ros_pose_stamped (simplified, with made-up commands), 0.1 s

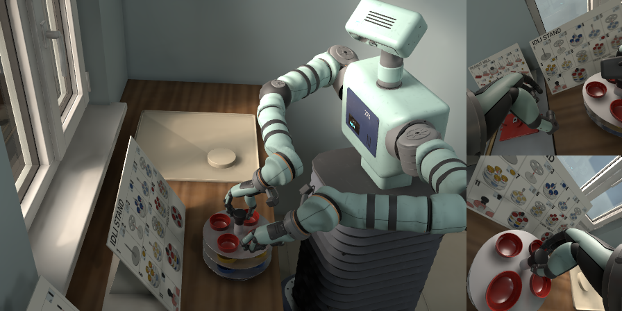R 504 147 169, 0 0 -100, 80 -60 0, 29, tips 13 18 104, 18 60 105, 3 60 105. L 515 330 232, 1 -35 -94, -100 1 -2, 26, tips 13 -13 91, 13 -66 92, 6 -37 63. Base. Camera 841 1094 1070, -25 -77 -58, -96 28 5
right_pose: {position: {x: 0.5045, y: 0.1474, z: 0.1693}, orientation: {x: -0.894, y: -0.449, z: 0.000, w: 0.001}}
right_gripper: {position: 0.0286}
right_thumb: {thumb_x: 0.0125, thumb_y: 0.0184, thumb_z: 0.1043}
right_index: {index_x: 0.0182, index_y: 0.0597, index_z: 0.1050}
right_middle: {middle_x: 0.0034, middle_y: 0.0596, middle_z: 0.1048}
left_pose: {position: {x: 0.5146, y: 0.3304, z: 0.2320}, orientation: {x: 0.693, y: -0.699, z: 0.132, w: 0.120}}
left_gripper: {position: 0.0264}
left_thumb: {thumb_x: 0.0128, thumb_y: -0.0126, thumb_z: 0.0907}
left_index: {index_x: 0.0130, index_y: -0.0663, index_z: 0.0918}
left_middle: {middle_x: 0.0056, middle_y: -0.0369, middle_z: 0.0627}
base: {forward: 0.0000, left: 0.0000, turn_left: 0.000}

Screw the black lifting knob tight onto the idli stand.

right_pose: {position: {x: 0.5049, y: 0.1469, z: 0.1695}, orientation: {x: -0.901, y: -0.433, z: -0.003, w: 0.001}}
right_gripper: {position: 0.0146}
right_thumb: {thumb_x: 0.0135, thumb_y: 0.0214, thumb_z: 0.1043}
right_index: {index_x: 0.0172, index_y: 0.0577, index_z: 0.1050}
right_middle: {middle_x: 0.0034, middle_y: 0.0586, middle_z: 0.1048}
left_pose: {position: {x: 0.5148, y: 0.3293, z: 0.2321}, orientation: {x: 0.693, y: -0.699, z: 0.131, w: 0.119}}
left_gripper: {position: 0.0262}
left_thumb: {thumb_x: 0.0129, thumb_y: -0.0128, thumb_z: 0.0907}
left_index: {index_x: 0.0129, index_y: -0.0661, index_z: 0.0917}
left_middle: {middle_x: 0.0056, middle_y: -0.0369, middle_z: 0.0628}
base: {forward: 0.0000, left: 0.0001, turn_left: 0.000}
